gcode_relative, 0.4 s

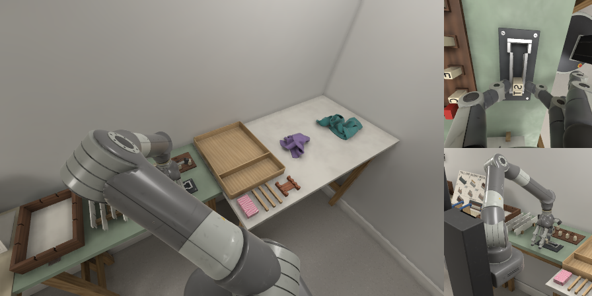R 566 138 904, -6 -1 -100, -99 -11 6, 27, tips 0 -27 176, 30 108 170, 0 23 178, -30 102 172. Camera 14 125 1702, 64 -27 -72, -39 -92 0

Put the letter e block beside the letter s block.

G91 G1 X-0.1 Y0.1 Z5.8 A0.0 B0.0 C0.0 S30.0
M100 (index) 0.0 8.5 -7.4
M100 (middle) 0.0 1.1 0.0
M100 (ring) 0.0 12.0 -8.8
